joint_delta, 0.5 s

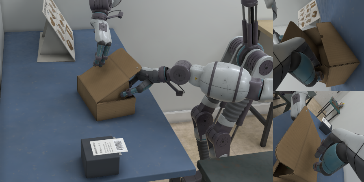R joints 81 33 -83 96 79 -47 -31, 684 57 169, 22 2 -98, 5 100 3, 15, tips 22 41 153, 30 75 154, 6 76 155. L joints 9 45 -22 118 32 -21 -59, 621 218 107, 87 11 -47, -18 98 -11, 0, tips 21 -39 152, 27 -56 152, 7 -58 152. Torso joints 542. Base. Camera 1015 1542 877, -28 -83 -49, -95 29 6

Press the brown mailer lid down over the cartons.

R487494497500493506506501t500500500i500500500m500500500 L502502497498504502500500t506480493i502511495m500504498 B500500500
